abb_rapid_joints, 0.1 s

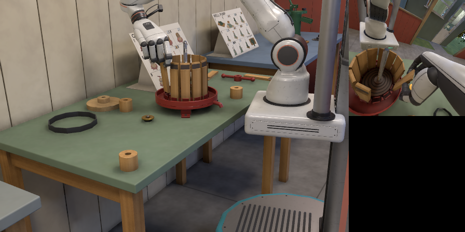R joints 2 31 79 -112 -132 92, 532 36 940, -12 -9 -99, -72 69 3, 17, tips 25 40 155, 24 92 156, 9 64 89, -14 60 80, -31 59 73. Torso joints 420. Base. Camera -25 1487 1302, 31 -89 -34, -95 -32 -3
MoveAbsJ [1.8,30.7,79.3,-112.1,-131.5,91.5], vmax, fine, tool0;
g_MoveTo 17.1;
Set_thumb [24.6,39.6,154.6];
Set_index [24.4,92.1,156.3];
Set_middle [9.0,64.0,89.3];
Set_ring [-14.0,60.5,80.3];
Set_little [-31.3,59.2,72.8];
Set_torso [420.5];
Set_base [0.0,0.0,0.0];

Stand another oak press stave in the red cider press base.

MoveAbsJ [1.7,31.1,80.1,-113.8,-130.1,91.0], vmax, fine, tool0;
g_MoveTo 2.1;
Set_thumb [25.0,45.4,153.1];
Set_index [25.4,86.3,154.3];
Set_middle [8.9,64.1,89.2];
Set_ring [-14.2,60.7,79.8];
Set_little [-30.7,58.9,73.0];
